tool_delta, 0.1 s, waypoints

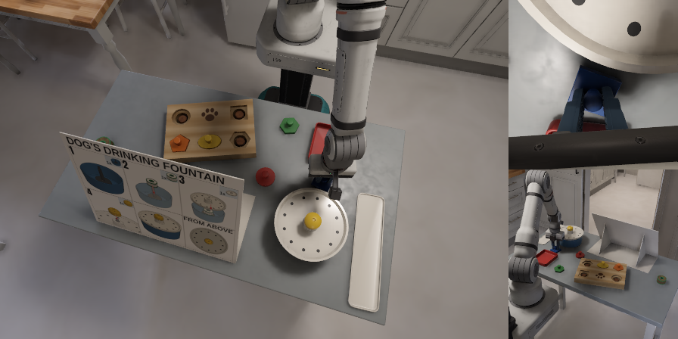R 166 737 256, 0 100 1, -100 0 4, 21. Base. Camera 761, -4 93 36, 100 5 0

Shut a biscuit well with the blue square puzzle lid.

R490512454500500498493 B501500500
